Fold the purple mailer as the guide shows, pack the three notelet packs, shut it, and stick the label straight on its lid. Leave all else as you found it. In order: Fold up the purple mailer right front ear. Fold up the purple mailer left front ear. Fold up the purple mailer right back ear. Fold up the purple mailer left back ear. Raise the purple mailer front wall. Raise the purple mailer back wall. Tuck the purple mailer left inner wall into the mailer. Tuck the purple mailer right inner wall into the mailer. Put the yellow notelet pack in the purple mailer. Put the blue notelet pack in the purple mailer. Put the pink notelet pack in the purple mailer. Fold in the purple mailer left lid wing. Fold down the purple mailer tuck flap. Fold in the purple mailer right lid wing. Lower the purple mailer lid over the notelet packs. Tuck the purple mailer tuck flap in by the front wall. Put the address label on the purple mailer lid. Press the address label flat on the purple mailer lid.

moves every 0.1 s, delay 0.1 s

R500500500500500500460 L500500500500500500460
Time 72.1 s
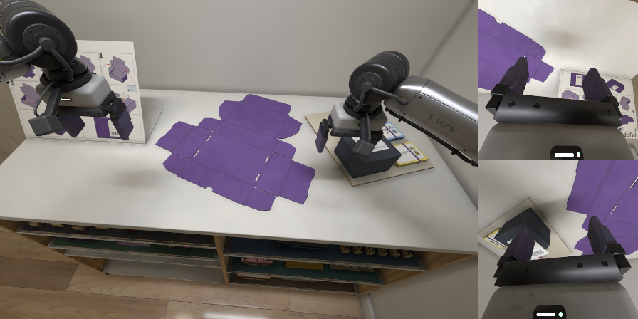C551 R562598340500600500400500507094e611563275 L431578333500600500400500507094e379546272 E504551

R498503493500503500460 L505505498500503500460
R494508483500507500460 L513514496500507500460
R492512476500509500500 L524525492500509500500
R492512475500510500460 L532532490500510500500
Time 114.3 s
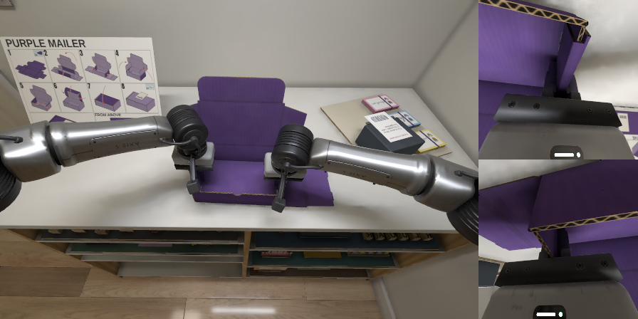C552 R529629334501598521400500505003e601577287 L474628336501600501400501505010e409562290 E501552

L499521498
L499519498
L499521498
hold
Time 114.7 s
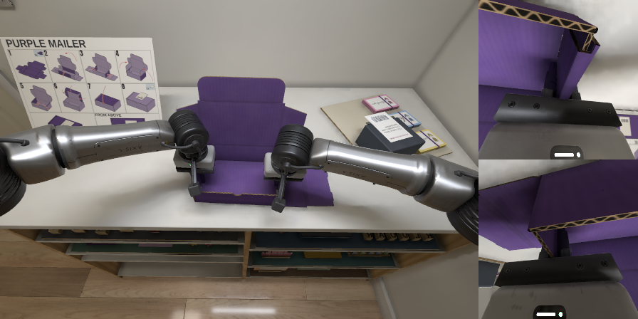C552 R529629334501598521400500505003e601577287 L474631336500600501400500505010e409563291 E501552

hold
hold
hold
R502500498
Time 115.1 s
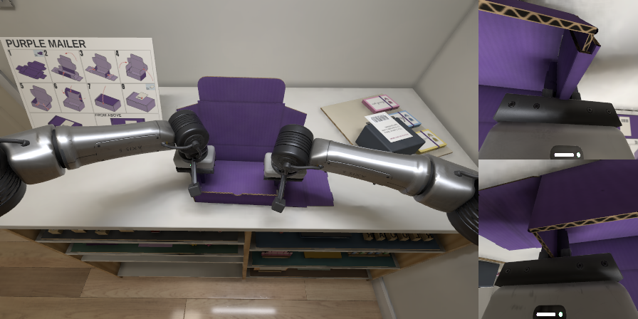C552 R529629334501598521400500505003e601577287 L474631336500600501400500505010e409563291 E501552

hold
hold
hold
R500502500500500500521 L499516498499499500490
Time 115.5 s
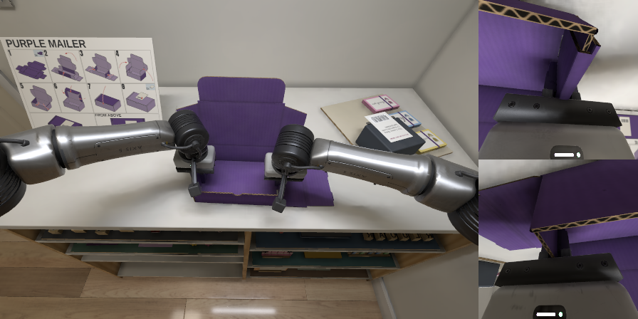C552 R529629334501598521400500505003e601577286 L474631336500600501400500505010e409563291 E501552

R500503501 L499511498
R500503501 L499507498
R500499501 L499503498
R500480500 L500502498
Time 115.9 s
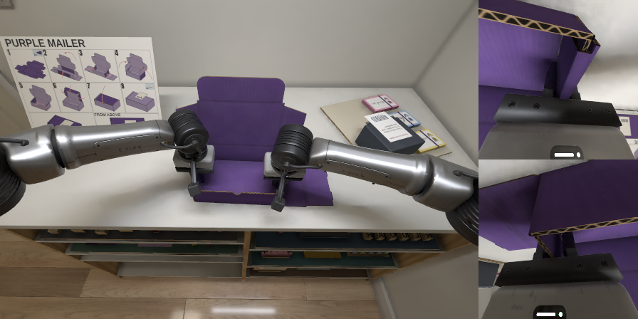C552 R529630334501598521400500505020e601577287 L473631336500600501400500504010e409563291 E501552

R501459501500500501500
R507450502498500505500 L500502499
R516456500496499509476
R531473498496498512500
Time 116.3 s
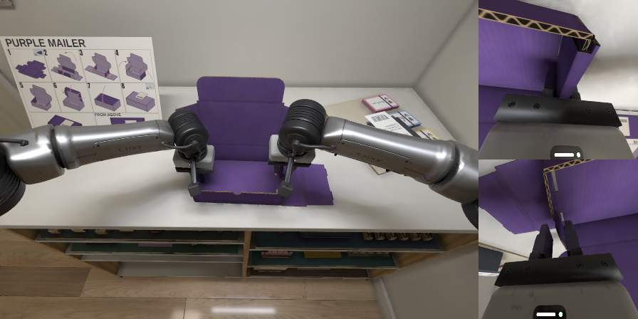C552 R530614335496598520400495505024e602571286 L473631336500600501400500504009e409563291 E501552

R543490496496498512500
R550502495495499512500
R550508495495499512500
R548517496496499512500
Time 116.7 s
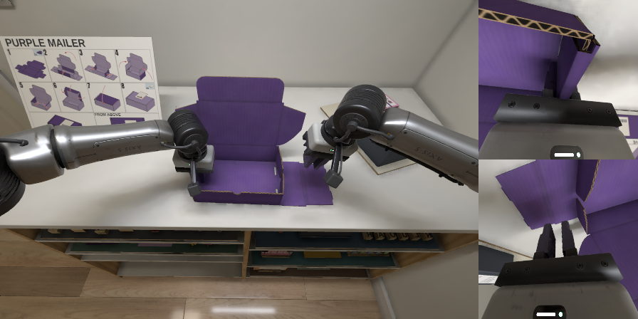C552 R548609333479597513402478504010e618572276 L473631336500600501400500504009e408563291 E501552

R544525497496498512500 L500502499499500499500
R540532497496498512500 L500502499499500497500
R536534497496499512500 L500502500499500494500
R524532497496499512500 L500502500499500492500
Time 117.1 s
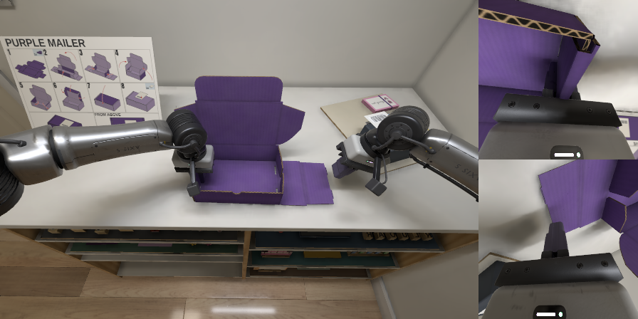C552 R566620332462592507408462503000e630580264 L473631336503600501400502504009e408563291 E501552

R509527499496499512500e504515492 L500502500499500493500
R486519501497499507500e495509504 L500502500499500495500
R469509502499499504540e488505514
R468493501500500508540
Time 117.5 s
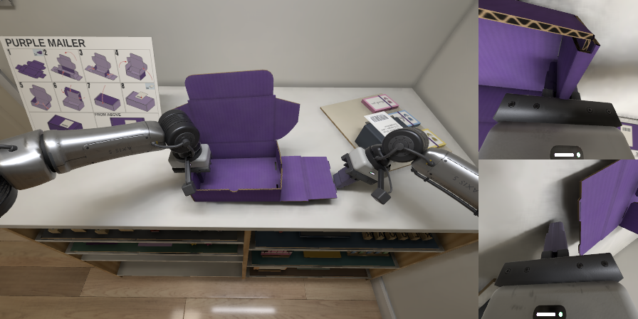C552 R566630332450586502414450504000e633586260 L473631336511599500401511504009e404565289 E501552

R478478500501500514540 L500502499499500500500
R480469500501500517540 L501502499499500503500
R474468501501500516540 L501502499499500506500
R467472502501500511540 L501502499499500507500
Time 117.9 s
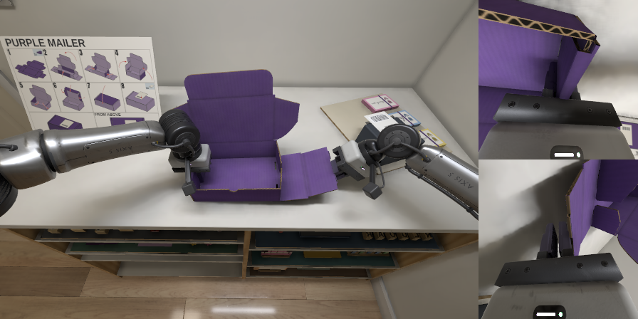C552 R556621332434575502425434503012e631587262 L473631336508600500400508504009e404565289 E501552

R463479501500500504536 L501502499499500507500
R459488502
R456495502
R453501502e477497522
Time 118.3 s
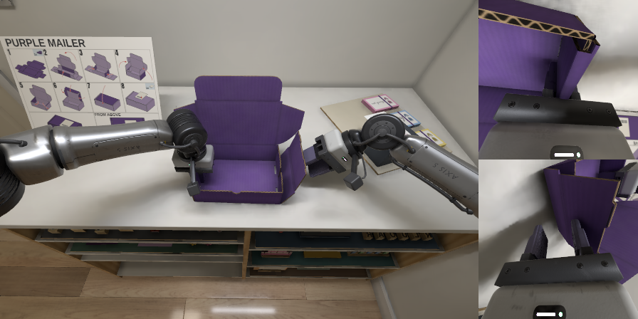C552 R540613333430571503429429503048e626587268 L473631336501600501400501504009e408563291 E501552

R454503502500500499500
R470505501500500492500
R485506500499500485500
R495507500499500481500
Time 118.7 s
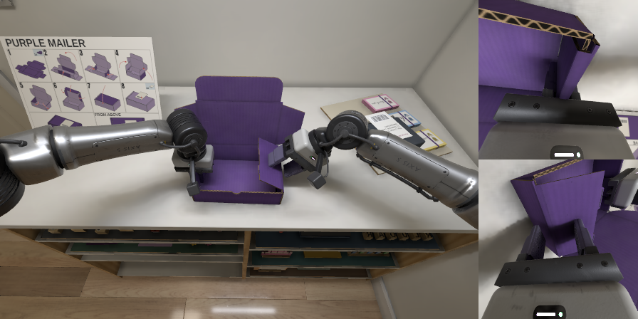C552 R525614334435576503424435503052e616585276 L473631336500600501400500504009e408563291 E501552

R498508500499500480500
R499508500499500479500 L502502499499501500500
R499508499499500479500
R499510499499500479500
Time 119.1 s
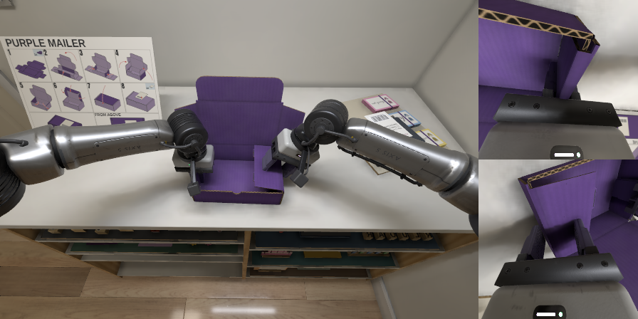C552 R524617334458591502409458504052e609578282 L473631336500600501400500504009e408563291 E501552

R500513499499500478500
R500514500499500479500 L501502498
R501513500499500479490
R504515499499500479500
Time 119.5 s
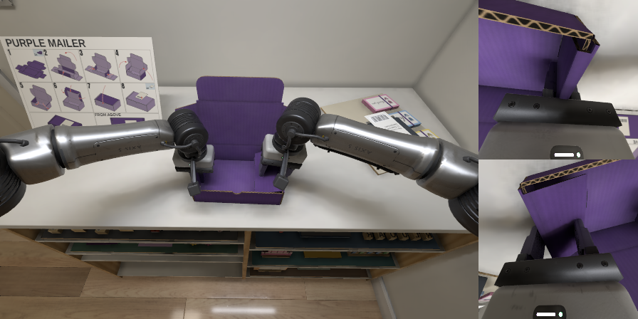C552 R523621334487599501401487504052e599572288 L473631336500600501400500504009e409563291 E501552

R508515499499500480475
R512512499499500485500
R514507498499500490468
R513503499
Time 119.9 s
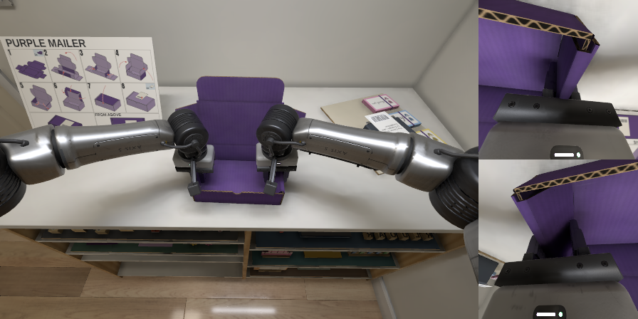C552 R526626334511599500401511504033e591570291 L473631336500600501400500504009e409563291 E501552

R510502499
R508503499500501498490
R505504499500501497490
R504505499499500497490
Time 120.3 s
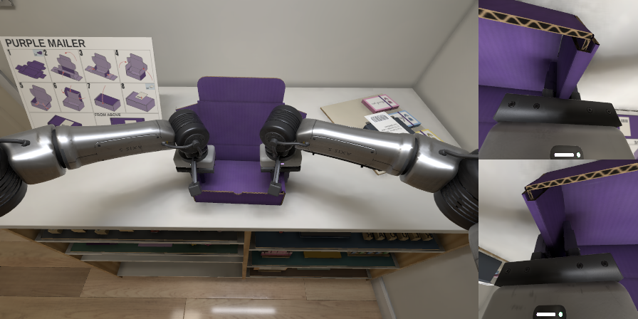C552 R529626334512599500401512504020e592569290 L474631336500600500400500504009e409563291 E501552

R504505499499500497490
R504505499499501498490
R504505499500501498500
hold
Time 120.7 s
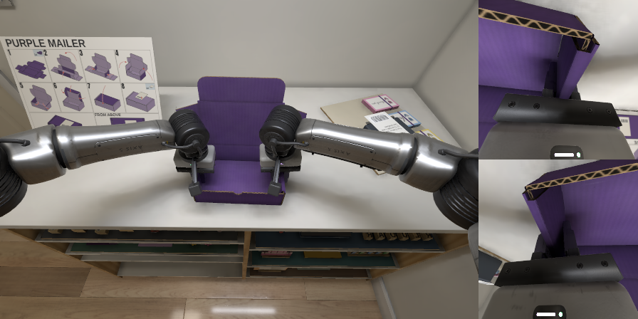C552 R529626334513599500401513504016e592569291 L474631336500600500400500504009e409563291 E501552

R502504499500500498493
R502504499499500498493
R502504499499500498493
hold
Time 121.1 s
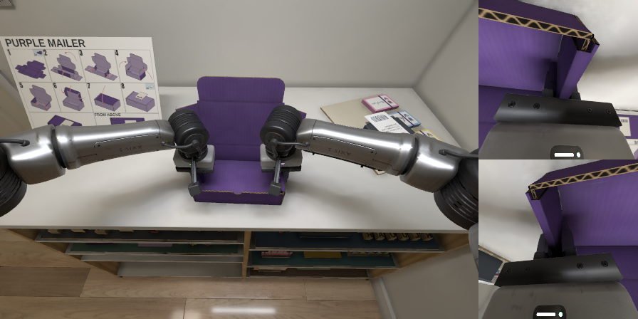C552 R529626334513599500401513504014e592569291 L474631336500600500400500504009e409563291 E501552

hold
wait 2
R502504499500501499500
R500505499500501506500
R498505499500500512500
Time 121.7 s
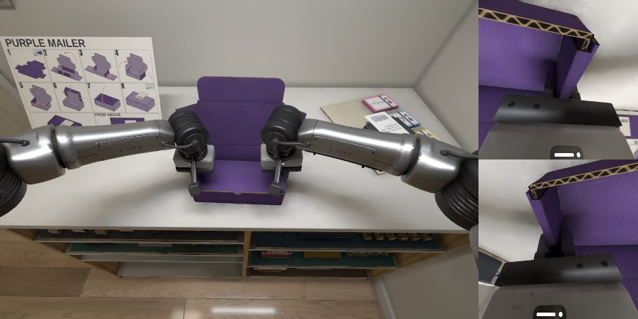C552 R529626334510599500401510504013e592570290 L474631336500600500400500504009e409563291 E501552

R499505499500500509494
R500504499500501503495
R500504499500501500495
R500504499500500500495
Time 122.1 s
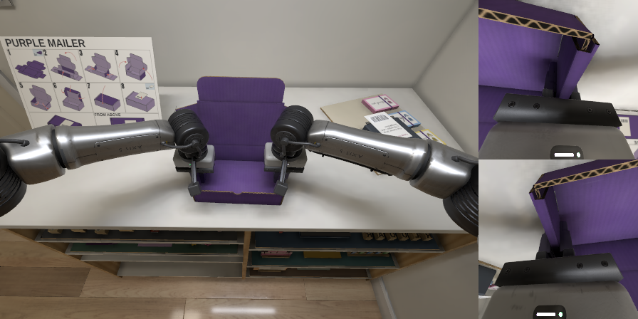C552 R528626334500600500400500504009e597572289 L474631336500600500400500504009e409563291 E501552

hold
hold
R500510499500500500508e499502501 L499502499499500500508
R500516499e499504501 L499503499
R500521499 L499505499
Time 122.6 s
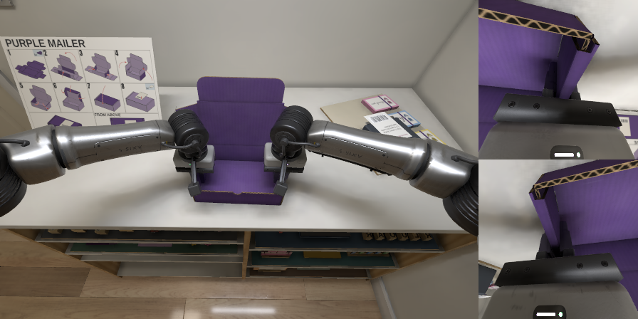C552 R528627334500600500400500504009e596572289 L473631336500600500400500504009e409564291 E501552

R500522499500501500508 L499508499
R500516499 L499512498
R500516499 L499515498
R500518498 L499518498
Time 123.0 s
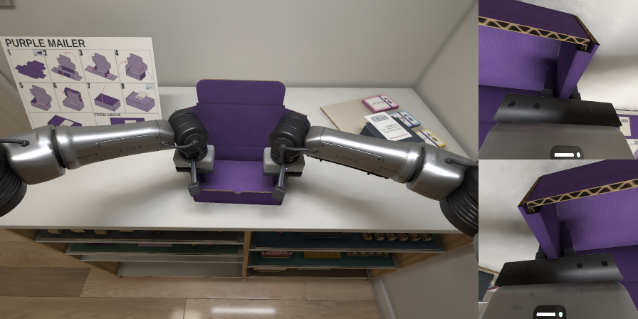C552 R528631334500600501400500504010e596573289 L474631336500600501400500504010e409563291 E501552

R500520498 L499520498
R500521498 L499520498
L499520498498500500508
hold
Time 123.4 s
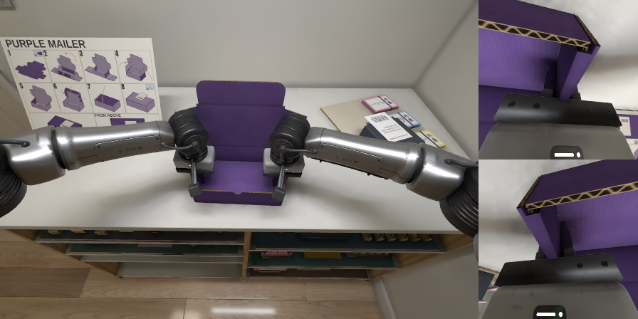C552 R528631334500600501400500504010e596573289 L474631336500600501400500504010e409564291 E501552

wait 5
R500509498498500501505 L499509498498500500505e502502501
R500500497 L499500497e501496500
R500498496 L499498494499499500500
R500499494500498500500 L499499491500498500500
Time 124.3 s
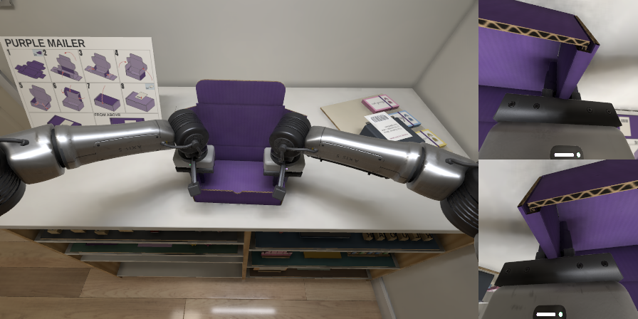C552 R528630334500600500400500504010e596573289 L474630336500600500400500504010e409563291 E501552

R500499493500497500500 L499499487500497500500
R500500492500497500500 L499499485500496500500
R501500492500497500500 L500500486
R501501493500498500527 L500500489500498500527
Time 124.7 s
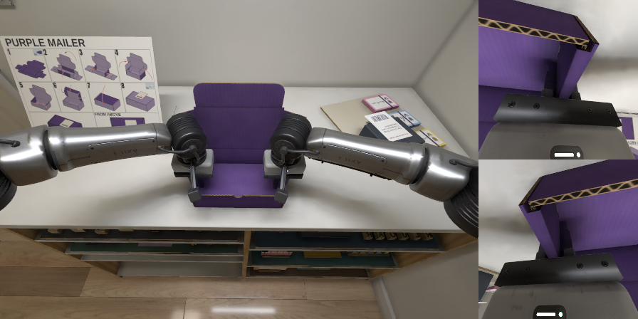C552 R528630331500600500400500500009e597573288 L473630331500600500400500500010e406561290 E501552

R501500497 L500500494
R500499500 L499499498
hold
hold
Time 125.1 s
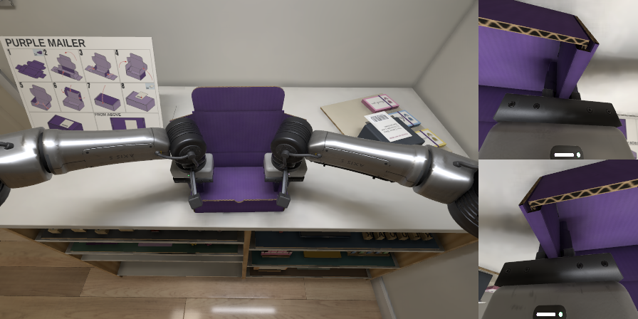C552 R528630329500600500400500498009e598573288 L473630328500600500400500498012e405561289 E501552

hold
R500499500 L501498500
R500489500 L501488500
R500476500 L500476501
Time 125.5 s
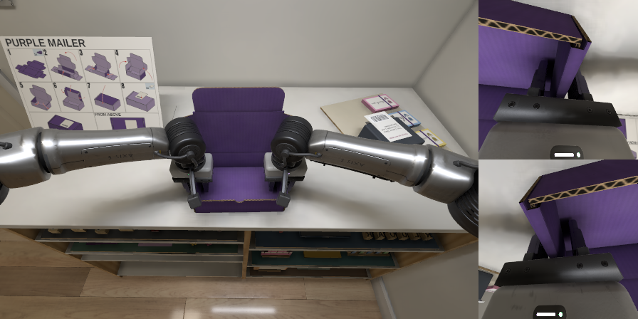C552 R529630329500600500400500498036e598572288 L473630328500600500400500498037e405561289 E501552

R500465500 L500463501
R501460500500501500500 L500456499
R507458500500508500500 L502454490e496474492
R515462499499515500540 L503459480499500500496e496474491
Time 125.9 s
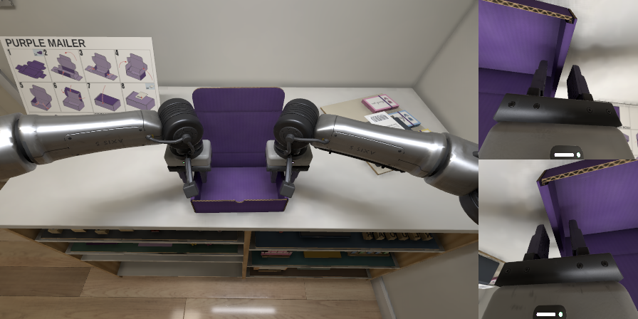C552 R529617329500600500400500499036e599566287 L473616328500600500400500498037e404554287 E501552

R527473498499518500540 L506468467
R537484497500519500540 L508478460
R543492496500520500540 L507486462
R544495497500519500540e531496479 L505490470500499500496
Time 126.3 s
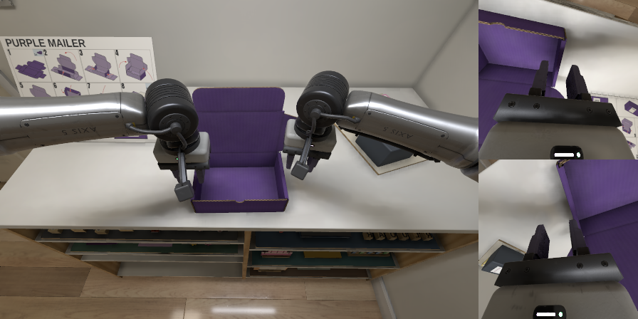C552 R539604328500600500403500523041e607560283 L476601316500600500400500498033e401545283 E501552

R544497500500519500539e527496480 L503492480
R543497503500519500500 L503495487499500500496
R543497508500519500500 L502498493
R543497512500519499500 L501500497500500500496
